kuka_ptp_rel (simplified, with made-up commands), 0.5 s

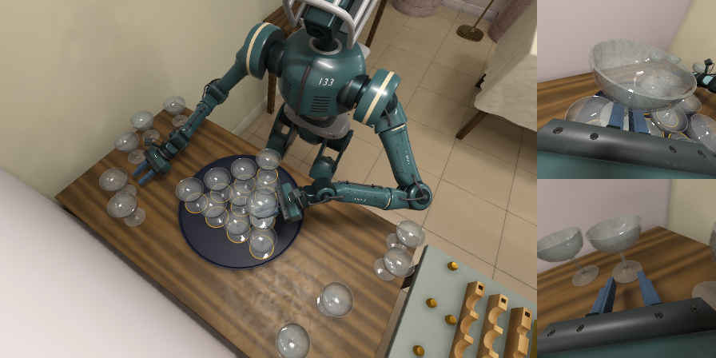R joints 9 37 -13 93 -10 -38 -127, 589 -422 44, 89 -28 -36, -30 -95 -1, 38. L joints 38 50 -52 122 36 -36 -154, 502 79 172, 68 -64 -36, -69 -73 -1, 9. Torso joints 373. Base. Camera 780 261 937, -45 -26 -86, -55 84 3

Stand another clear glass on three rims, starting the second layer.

R: PTP_REL {A1 14.00, A2 -2.67, A3 -5.67, A4 -18.69, A5 2.49, A6 7.39, A7 -2.73}
L: PTP_REL {A1 1.91, A2 -3.03, A3 -4.45, A4 -4.90, A5 -3.03, A6 2.46, A7 1.60}
L: GRIP(6.6)
